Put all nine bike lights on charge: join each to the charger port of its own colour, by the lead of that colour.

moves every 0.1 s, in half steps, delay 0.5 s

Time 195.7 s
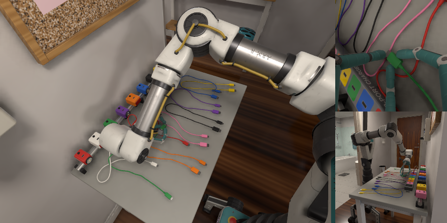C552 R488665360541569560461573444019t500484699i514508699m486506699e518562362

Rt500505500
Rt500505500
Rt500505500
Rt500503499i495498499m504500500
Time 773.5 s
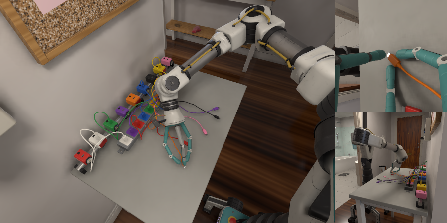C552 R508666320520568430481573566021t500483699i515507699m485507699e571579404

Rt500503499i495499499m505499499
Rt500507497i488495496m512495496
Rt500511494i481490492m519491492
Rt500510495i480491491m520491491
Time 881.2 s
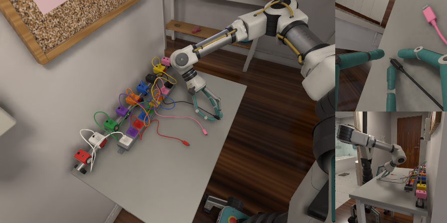C552 R548663370555568452449573545026t500480700i517510700m483510700e592576408

R494498489
R497500490
hold
hold
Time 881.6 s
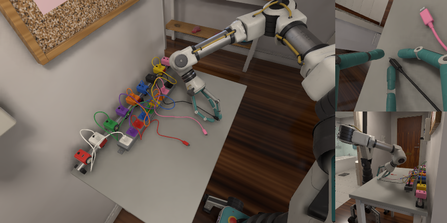C552 R547664369555568452449573545026t500480700i517510700m483510700e591576408

R499496496
hold
hold
hold
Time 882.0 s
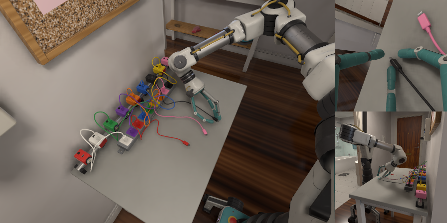C552 R546664368555568452449573545026t500480700i517510700m483510700e589575407

R500492500500516500500
R500486500500528500500
R498482498500526500500
R493484491
R486488486
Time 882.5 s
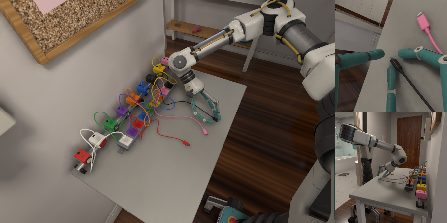C552 R546664368555568452449573545026t500480700i517510700m483510700e589575407

R486494484500502500500
R490500487
R495504491
R497504494
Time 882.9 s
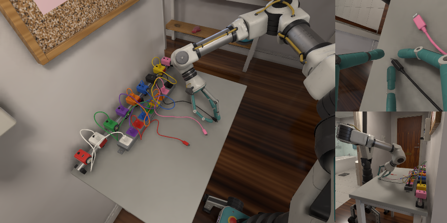C552 R545662368549568446454573550026t500480700i517510700m483510700e593575408

R500504498
R504500501
R509498505
R511498506m499501500
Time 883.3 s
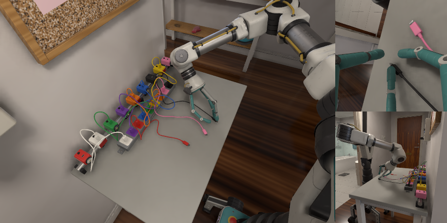C552 R543661365548568445455573551026t500480700i517510700m483510700e592575408

R513500506
R513502506
R513502506t500500499
R511504506
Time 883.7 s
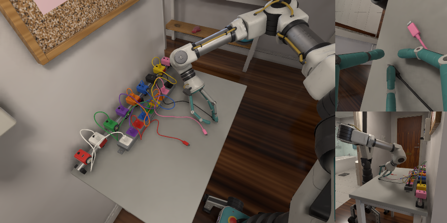C552 R542662365548568445455573551026t500480700i517510700m484509700e592575407

R511506506m498503501
Rm498504501
hold
R504496499m500502500
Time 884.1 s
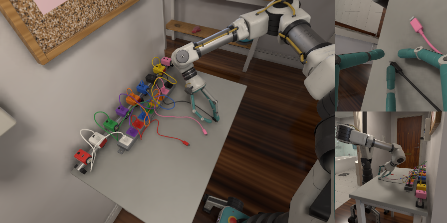C552 R544662367548568445455573551025t500480700i517510700m484508699e594575408

R506492501m501500500
R509492505m501499500
R511492506
hold
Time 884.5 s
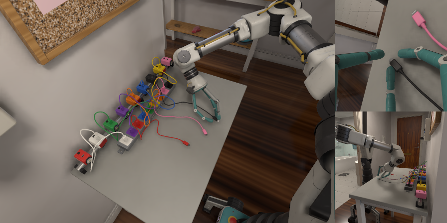C552 R546663368548568445455573551027t500480699i517510700m482510700e595576408

hold
hold
hold
R498502500i498499499m501499499
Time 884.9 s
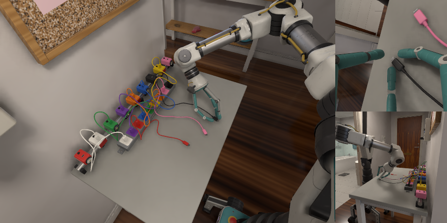C552 R547663369548568445455573551027t500480699i517510700m483511700e596576408

R496506501502502500500t500504499i493496498m507496498
R496512503t500501500i498499500m502499500
R496514501502504500500t500501500i499499500m501499500
R498514500t500505499i494497498m506496498
R500510500t500503501i499499501m501499501
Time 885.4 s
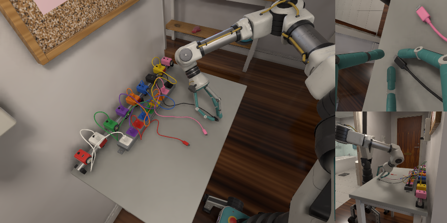C552 R548663370548568445455573551026t500480699i517510700m483510700e597576408

R500506498t500503501i502501501m498501501
Rt500503501
R500502498t500505500
Rt500505500
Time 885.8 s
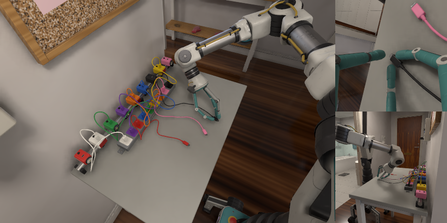C552 R547665371547568444456573552019t500483699i513507699m487508699e596576408

R500504500t500505500
R498506500t500505500
R498506500t500505500
R498508500t500503498i496501499m504501499
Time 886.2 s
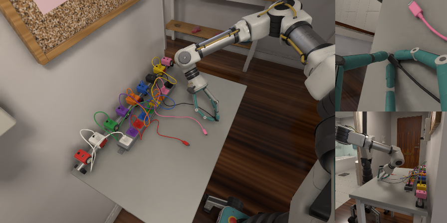C552 R547666371547568444457573553013t500488700i512506699m487506699e596577408

R498508500t500506497i492499498m508499498
R498508502500502502500
Rt500507497i494501499m506502499
R500506500
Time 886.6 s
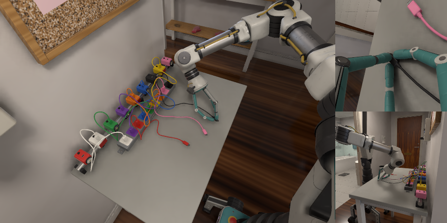C552 R546667371547568444457573553009t500494700i512503698m487504698e595577408

hold
Rt500509497i493501499m507502499
Rt500510497i492501499m508501499
hold
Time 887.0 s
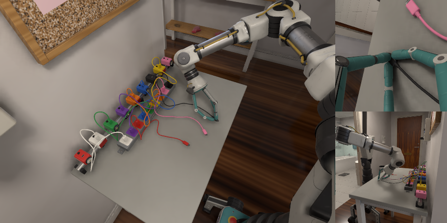C552 R546667371547568444457573552007t500492699i510501697m488501697e595577408

Ri492500498m509501498
R500502498
R500494500e498492500
R499482504502498502500
R498472512505494503500t500510496i492499497m508499497
R497466519509486507500t500506498i490496496m509495497
R494464525512478512500t500503499
R492466531516470516500m510495496
R491470534519466519500i490494496
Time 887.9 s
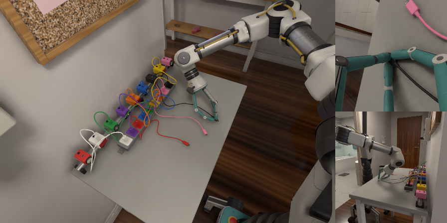C552 R546667372547568444457573553006t500494699i510502698m489502698e595576408

R491474534519464521500t500503499
R489478534518464524500
R489480536518464524500
R489482538516464524500
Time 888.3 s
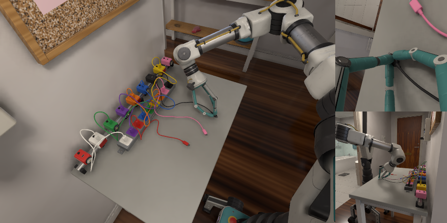C552 R545663375548572449451569552004t500498698i510503698m489503698e596574408

R487482538516462526500t500503499i489496495
R487484536514462526500
R487484536512462527500
R487486538510464527500
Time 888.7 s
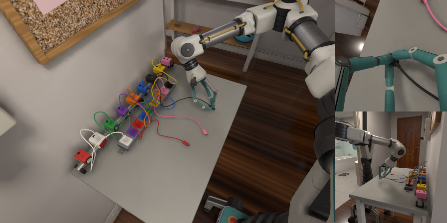C552 R543659383546582467432557547004t500497698i511503698m489503698e598572408

R487486538508464529500
R485488539506464529500
R485490539504462530500
R483490539504462530500
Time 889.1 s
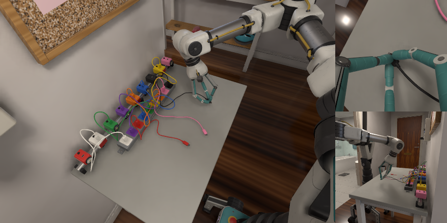C552 R541657391538591484416541534004t500497698i510503698m489503698e603571408

R483492539502464530500
R484492541500464530500
R482494541498464531500
R482494541498464529500
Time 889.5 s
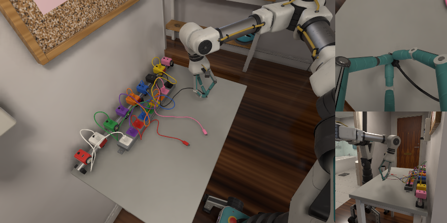C552 R537656398525597496405525516004t500497698i510503698m489503698e610572407

R480494541496464529500t500502500i488496496m511496496
R480496541494462529500
R478496542492462529500
R477498540490462530500
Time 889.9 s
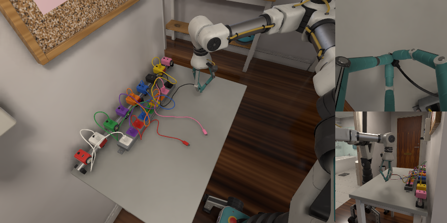C552 R533655406508600500400508495004t500497698i510503698m489503698e619574406

R476498542490464528500
R474500540488464528500
R472500541488464526500
R469500539486464526500e469492511
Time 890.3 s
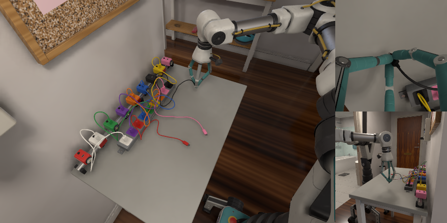C552 R528654413491600497404490474004t500497698i510503698m489503698e626576404

R469500539485464524500e454488515
R469502539483464525500
R467504539483462523500
R465506537481462521500
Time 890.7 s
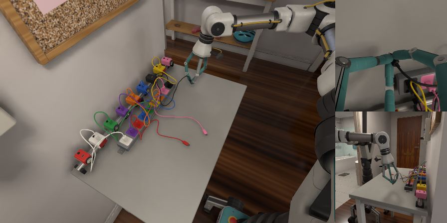C552 R523654420476596487415473455004t500497698i510503698m489503698e628577403

R461506536479462519500
R460506530479464519500
R458508528480466517500
R458510518484474514500
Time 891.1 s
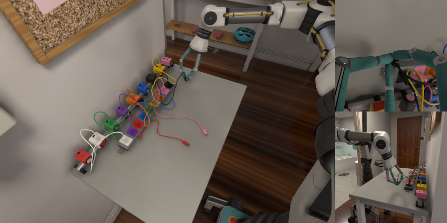C552 R517655426467590471431456442004t500497698i510503698m489503698e622575405

R456512506489482510500t500503499i488495495m512497495
R467510497495490505500
R481504495
hold
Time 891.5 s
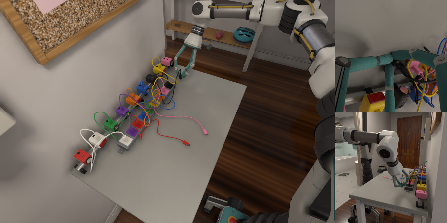C552 R510656431466581453451441435004t500497698i510503698m489503698e605575408

R501496496500500500500
R501496496
hold
hold
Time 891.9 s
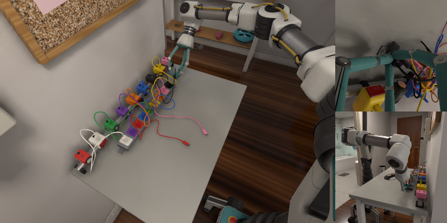C552 R503658433467574442464433435004t500497698i511503698m489503698e586579407

R499500490
R498504486
R495510482
R495514480i487496495m511496496
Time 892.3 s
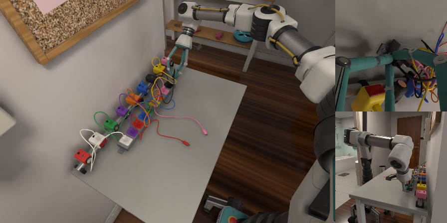C552 R502658433468574441464433435004t500497698i511503698m489503698e584580407

R495512482
R496510484
R496504486
R496502486
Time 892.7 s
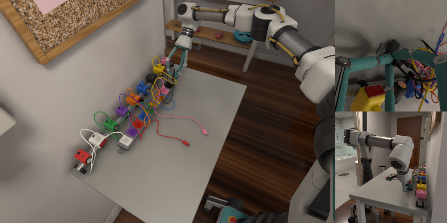C552 R501659432468574441464433435004t500497698i511503698m489503698e584580407

hold
hold
hold
hold
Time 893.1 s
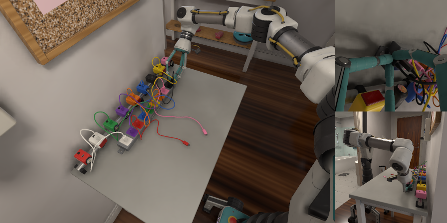C552 R500661430468574441464433435004t500497698i510503698m489503698e585581407

hold
R497492490t500503499i490497496m509497496e482498499
R494490487t500501500i497499499m503499499
R492488485t500499500i501500500m499500500
R492486485t500499500i501501500m499501500
R491486483502500500500t500499500i501502500m499502500
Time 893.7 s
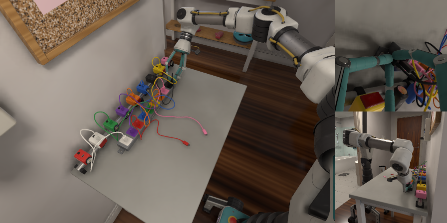C552 R500662429468574441464433435004t500497698i510503698m489503698e585581407

R491486483506498497500t500500499i501502500m498502500
R491486481509498495500t500501499i502503500m497502500
R489486479515500492500i502502500m499501500
R489488477521500489500t500505498i500501500m501499500
